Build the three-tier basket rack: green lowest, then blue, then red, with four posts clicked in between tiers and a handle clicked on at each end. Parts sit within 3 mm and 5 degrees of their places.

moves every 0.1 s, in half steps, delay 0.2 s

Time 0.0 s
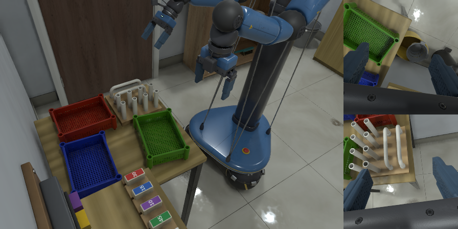C546 R483655505447571454442509581094e585619569 L536632407500600500571500430094e598599451

hold
B502500498
B506499494
B511499488
B517498482
B523498476
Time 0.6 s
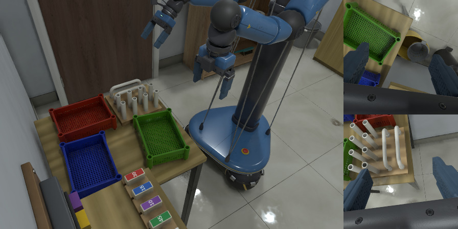C546 R481654507446571455443509582094e583619569 L533632408500600500570500428094e595599450

B527497472
B530497468
B532496466
B533496464
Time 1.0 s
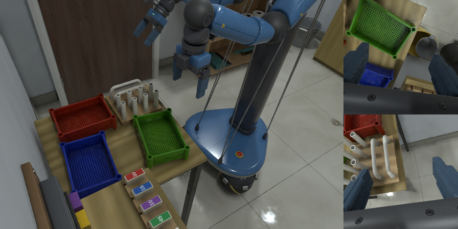C546 R469655511442571460451509587094e577619565 L512633408500600500563500423094e578599446

B533496464
B533497465
B531497467
B528497469
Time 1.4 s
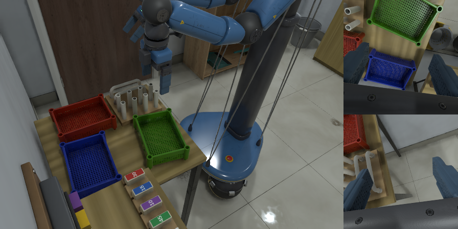C546 R455655519438571466461509591094e569619560 L487632412500600500554500416094e556599442

B525497473
B521498478
B516498483
B510499489
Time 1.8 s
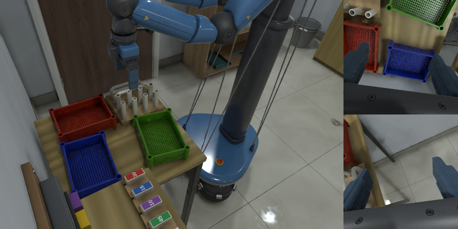C546 R445655526436571472468509594094e562619557 L467633417500600500547500412094e540599441

hold
hold
hold
hold
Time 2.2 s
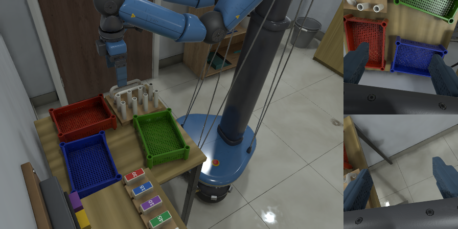C546 R443655528435571473470509595094e560619557 L462633418500600500545500411094e535599441

hold
hold
R515510477500492500460 L511506478496478505500
R535518452501480502460 L532508455494456513500
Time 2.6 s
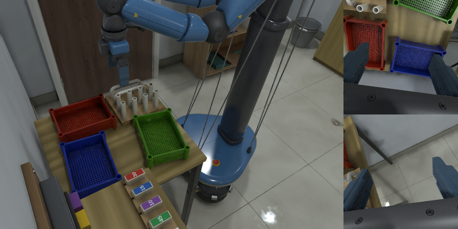C546 R443655528435571473470509595094e560619557 L463632418500600500545500411094e536599441

R550522435501472504460 L553506440494444521500
R558522427501468504500 L567502434497440526500
R557524427501464504460 L572498439501438532500
R554526430501464504463 L567494447509438534500
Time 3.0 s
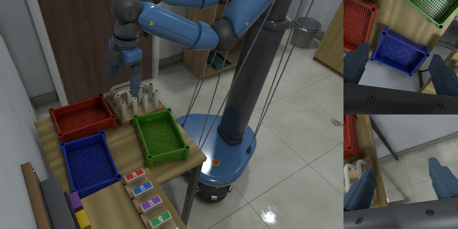C546 R453659515440570462452507588069e565618561 L473634406487599494576506435094e549607439

R549526433499464504500 L559490455516440532500
R549526433499464504500 L549486460521440529500
R550524433498464506500 L542486462523438528500
R552524434499464504500 L540486464524438526500
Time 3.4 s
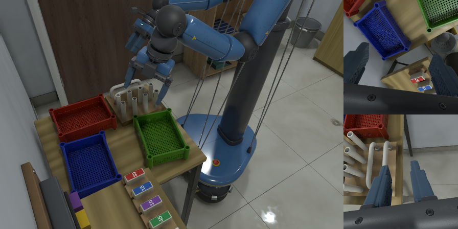C546 R464665499450568447430504572032e565617565 L487632396466594493592532479094e565614439

R553524432499464504500 L537488465525438522500
R555524431499466504500 L533490466525438520500
R555526431499466504500 L530492469525438522500
R553526432497468503500 L531494472525436522500
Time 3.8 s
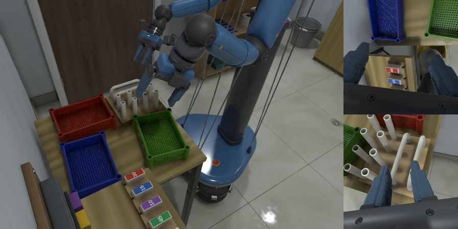C546 R476671484463566435414502550032e562618567 L495629387453588491582548530094e573617440

R543522444497474503500 L531492472523436521500
R533514459498482501500 L531492472523436521500
R519506478500490500500 L532494474525436522500
R506502493500496500500 L534494475522438523500
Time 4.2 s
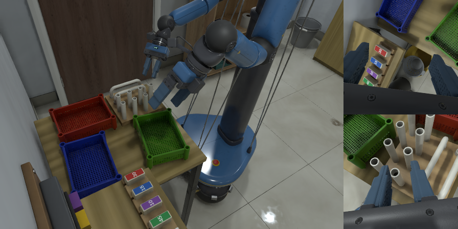C546 R485676472475564428405500533032e557619567 L502627381445582481548549573094e580619444

L535492473522438525500
L535492473524438526500
L536492471523438528500
L538494469523438529500
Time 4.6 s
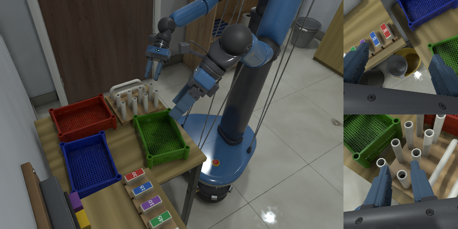C546 R486676471476564427405500531032e556619567 L509626375442575469498537593094e585620449

L540492468522440531500
L541490466522444533500
L539488466520454533500
L532490468517466528500
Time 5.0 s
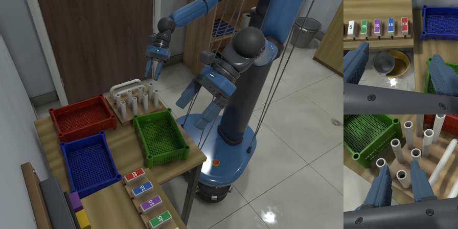C546 R486676471476564427405500531032e556619567 L518624367442568455450515586094e590620454

L518494480510480515500
L504498495503494505500
L500500500
hold
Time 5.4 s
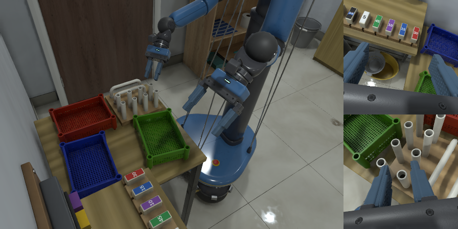C546 R486676471476564427405500531032e556619567 L522622363441564451436500577094e590621455

R501502498
R498514491
R496530484
R498542487
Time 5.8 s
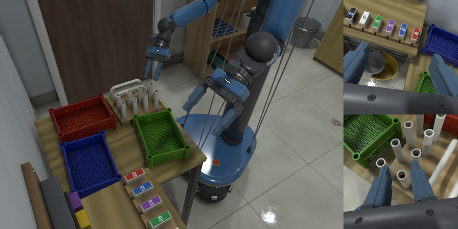C546 R486678470476564427405500531032e555619566 L523622363441564451436500577094e590621455

R499550496
R500546500
R501536502
R501518502
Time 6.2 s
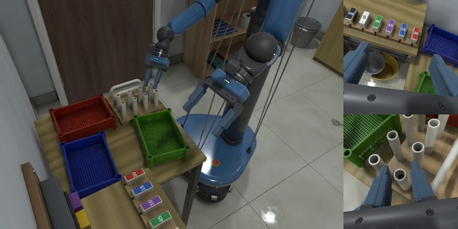C546 R485688468476564427405500531032e552620563 L522623363441564451436500577094e590621455

hold
R500500500
hold
R500500500500500500469
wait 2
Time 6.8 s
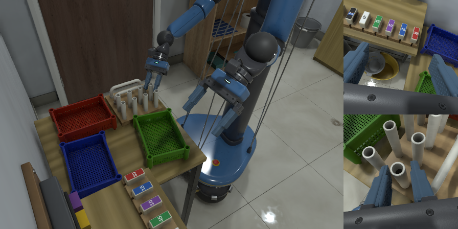C546 R486690468476564427405500531032e551620562 L523623363441564451436500577094e590621455

hold
hold
hold
hold
hold
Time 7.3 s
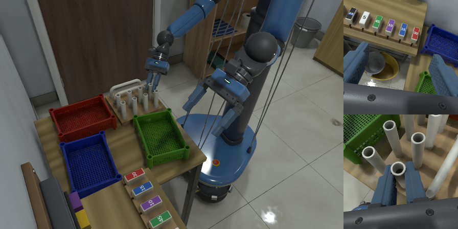C546 R486690468476564427405500531018e551620562 L523623363441564451436500577094e590621455

R500476500
R500452500
R499428496500498500500
R499414487500496500500
R496408472
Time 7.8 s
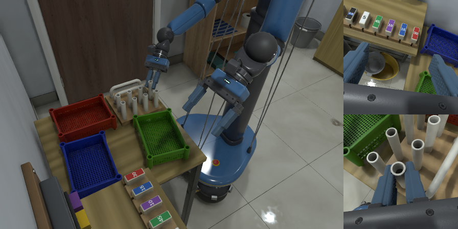C546 R486683468477565427405500531018e554619565 L522623363441564451436500577094e590621455

R492410456
R487422436
R490440420
R493454408500498500500
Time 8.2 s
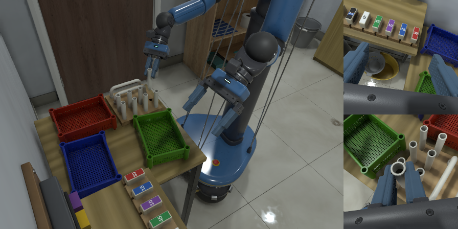C546 R484663461477565427404500529018e550620562 L523622363441564451436500577094e590621455

R499466402500496500500
R506478400498494499500
R512484399498490499500
R517488399500486500500
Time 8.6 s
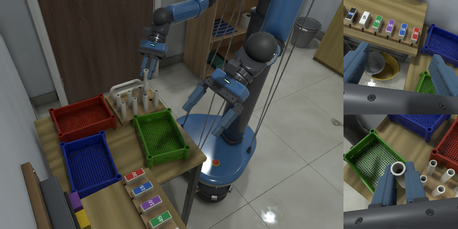C546 R483654440479565427404500528018e539620547 L522623363441564451436500577094e590621455

R519492399500484500500
R517494397500482500500
R517496397500480500500
R517492399500480500500
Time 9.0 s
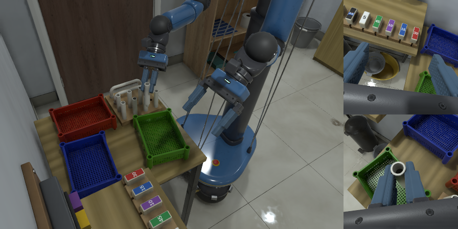C546 R486652417487564425401500517018e530616529 L523622363441564451436500577094e590621455

R514488402500480500500
R512486410500484500500
R509484419500488500500
R505484439500492500500
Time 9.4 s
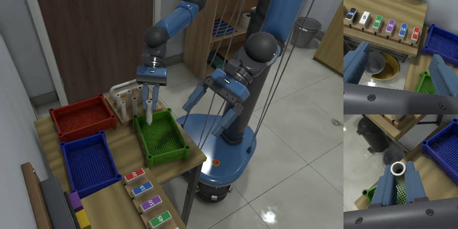C546 R490650394498565424400500502018e523606510 L522623363441564451436500577094e590621455

R503488461500496500500
R501494482
hold
hold
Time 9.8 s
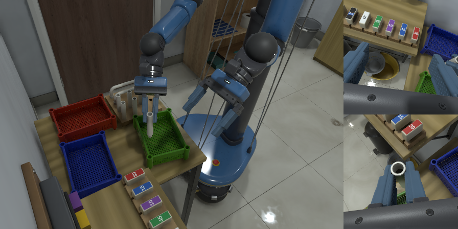C546 R491647382502565424400500497018e520599500 L523623363441564451436500577094e590621455

hold
hold
R500504500 L500504500
R500516500e499516502 L500516500e500516500
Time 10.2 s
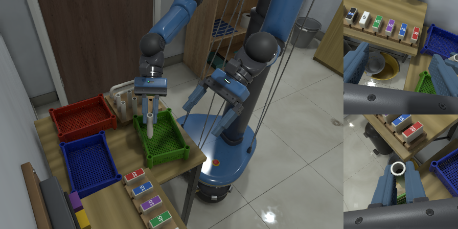C546 R491647382502565424400500497018e520599500 L523622363441564451436500577094e590621455

R500530500e499536502 L500530500e500534500
R499544502e499544502 L500542500e500542500
R500550500498498499500e498540499 L500550500e503542505
R500548500e498540499 L500550500e503540505
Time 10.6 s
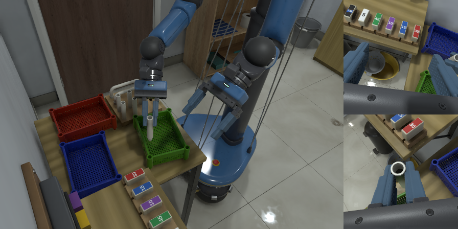C546 R491652382502565424400500497018e520605500 L523628363441564451436500577094e591627455

R500540500500500500500e500540500 L500542500e499540502
R500536500e502540501 L499536502e500540500
R502538501e502540501 L499536502e500540500
R502534501e502542501 L500532500e499540498
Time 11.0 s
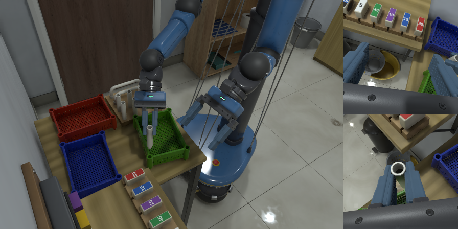C546 R491663382503564423400500497018e520614500 L522638363441564451436500577094e591636456

R500520500e501538502 L500520500e497534495
hold
hold
L502500501
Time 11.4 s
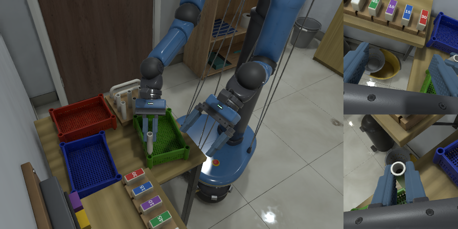C546 R491669382503564423400500497018e520621500 L522644363441564451436500577094e590642455

hold
hold
R499514502498500501500
R501526502
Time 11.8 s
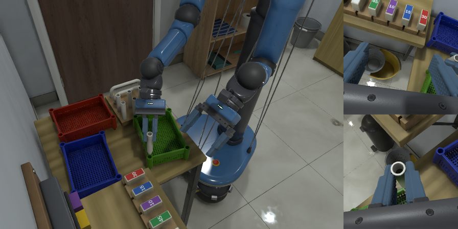C546 R491669382503564423400500497018e520621500 L523644363441564451436500577094e590642455

R501528502498500499500
R499524502
R499522502
R500522500
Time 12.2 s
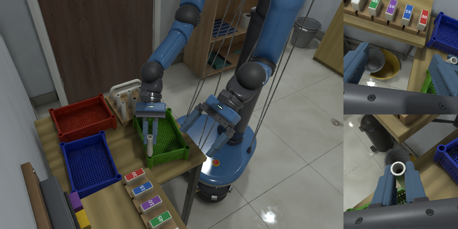C546 R491674382503563423400500497018e520620500 L522644363441564451436500577094e590642455

R501532498
R500538500
R503542505
hold
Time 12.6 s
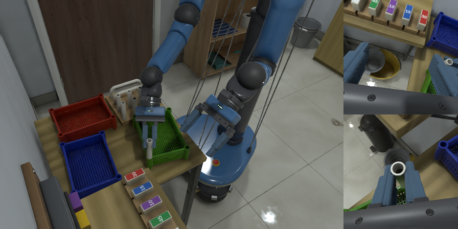C546 R491677382503562422400500497019e519618498 L523644363441564451436500577094e590642455

R501524504
R501508504
R501504504
hold
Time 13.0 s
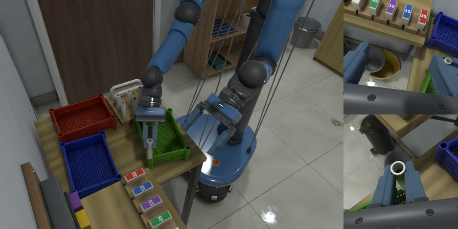C546 R491677382502561421400500497018e519620499 L523644363441564451436500577094e591642455

hold
hold
hold
hold
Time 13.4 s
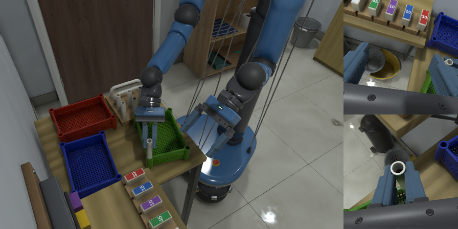C546 R491677382502562422400500497018e520620499 L523644363441564451436500577094e590642455

R500502500502500499513
hold
R501502502502500501500
R500500500
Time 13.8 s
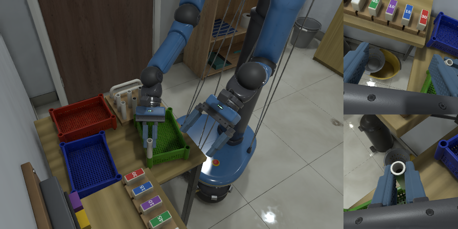C546 R491677382502563422400500497019e520620499 L522644363441564451436500577094e590642455

hold
hold
hold
hold
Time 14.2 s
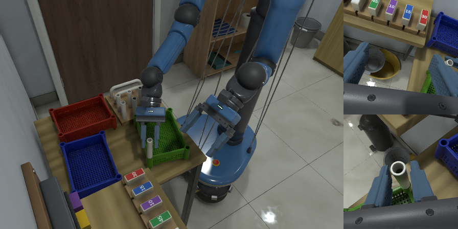C546 R491678382502563423400500497031e520620499 L522644363441564451436500577094e590642455

hold
R502498501
R502498499
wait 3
R499488518
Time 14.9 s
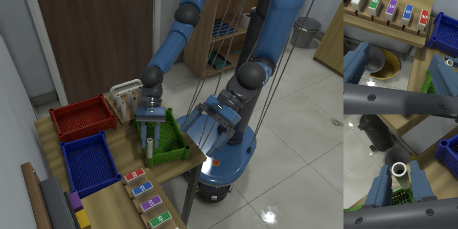C546 R491677382502563423400500497031e520620499 L523644363441564451436500577094e590642455

R499474533
R499474533
R498482529
R493492540
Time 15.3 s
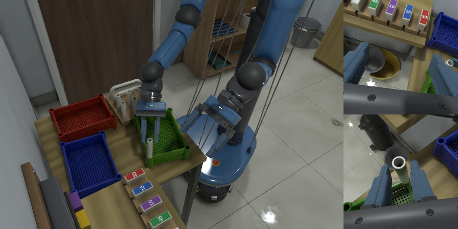C546 R491673387502563423400500497031e521625505 L522644363441564451436500577094e590642455

R488496557
R484500577
R482500591500502500500
R482502597500508500500
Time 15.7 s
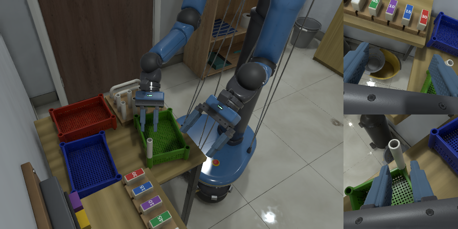C546 R488672400502563423400500497031e524632516 L522644363441564451436500577094e590642455

R484502599500514500500
R482502599501516498500
R480502596501518498500
R477502595500518500500
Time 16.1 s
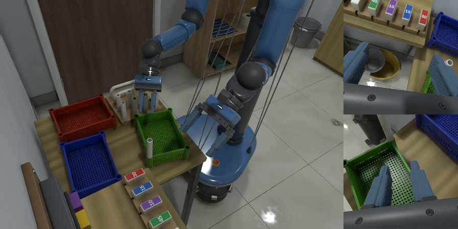C546 R485672422496564423400500506031e530639534 L522644363441564451436500577094e590642455

R474502597500518500500
R474504599502518501500
R476506597502518501500
R480510590500516500500
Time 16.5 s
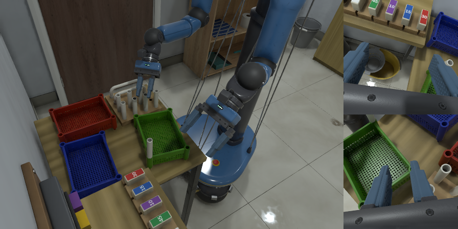C546 R480673444485564425402500519031e539642549 L522644363441564451436500577094e590642455

R485514579500514500500
R490514562502512501500
R494512542
R496506522500502500500
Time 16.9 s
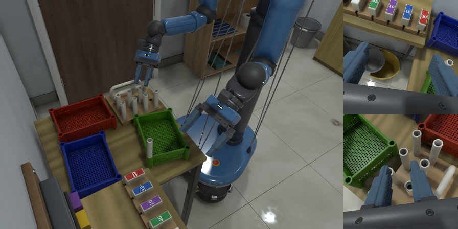C546 R477675460478564426404500529031e546642557 L523644363441564451436500577094e590642455

hold
R500500500
hold
R501502498
R499514489500502500500
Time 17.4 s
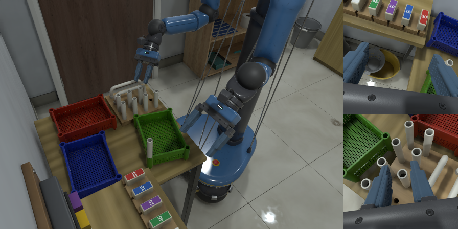C546 R476676464476564427405500531031e550642560 L522644363441564451436500577094e590642455

R495528482
R495542488
R499550496
R500546500
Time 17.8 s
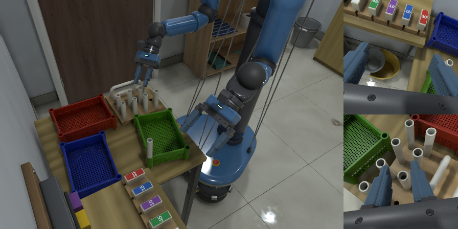C546 R475681462476564427405500532031e548642559 L523644363441564451436500577094e590642455

R500536500
R499520502
hold
hold
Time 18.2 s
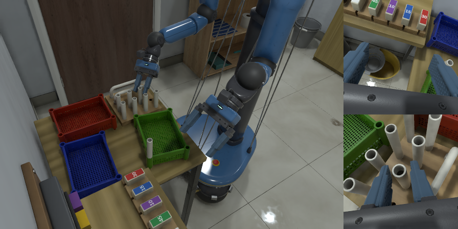C546 R475690462476564427405500532031e548642558 L522644363441564451436500577094e590642455

hold
R500500500500500500469
hold
hold
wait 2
